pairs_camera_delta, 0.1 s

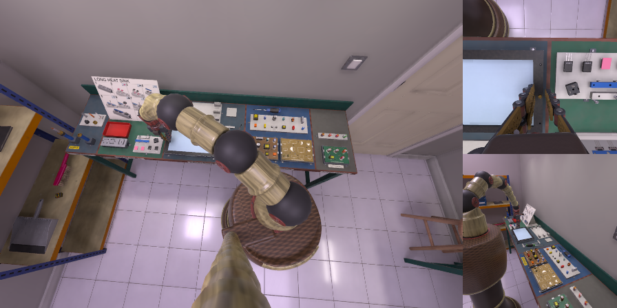R -414 -101 1121, -1 36 93, -100 -2 0, 23. Base. Camera 1053, 1 -36 -93

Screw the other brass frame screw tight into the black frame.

position x=+3 y=-1 z=+1 rotation rx=+0.1 ry=-10.2 rz=-26.7 | base forward=+0 left=+0 turn_left=+0.0
